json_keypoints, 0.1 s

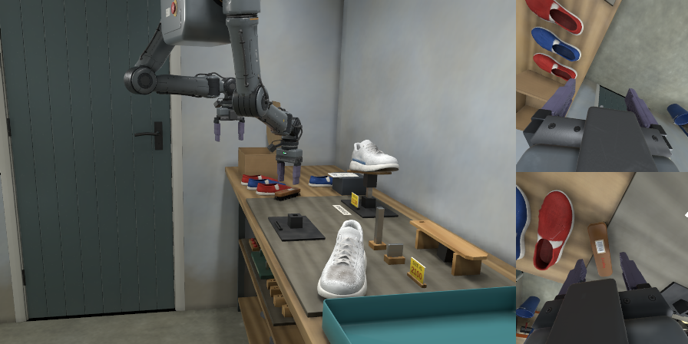R 367 39 85, 0 -1 -100, 39 -92 1, 64. L 203 256 228, 0 0 -100, -100 -5 0, 94. Base. Camera -435 -1415 463, 41 89 -21, 91 -42 2
{"right": {"points": [367.3, 40.3, 205.0, 350.8, 78.0, 84.7, 383.3, 0.6, 85.3]}, "left": {"points": [203.2, 255.5, 347.7, 146.4, 252.8, 227.6, 260.3, 258.8, 227.8]}, "base": [0.0, 0.0, 0.000]}

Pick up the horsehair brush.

{"right": {"points": [366.3, 39.8, 198.2, 350.1, 78.6, 78.2, 383.3, 1.5, 78.2]}, "left": {"points": [203.6, 254.6, 347.6, 146.8, 251.7, 227.5, 260.7, 258.0, 227.7]}, "base": [0.0, -0.1, 0.000]}
